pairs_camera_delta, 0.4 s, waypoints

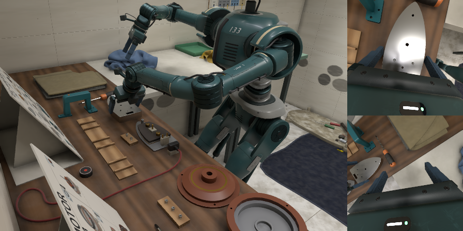R -219 -291 1306, -51 81 30, -26 -47 85, 100. L -201 -35 1145, -33 56 76, 81 -24 53, 110. Base. Camera 558, 4 -88 -48

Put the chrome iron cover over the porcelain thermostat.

L: position x=+0 y=+12 z=+7 rotation rx=-0.1 ry=+0.2 rz=-0.4 | base forward=+0 left=+0 turn_left=+0.0
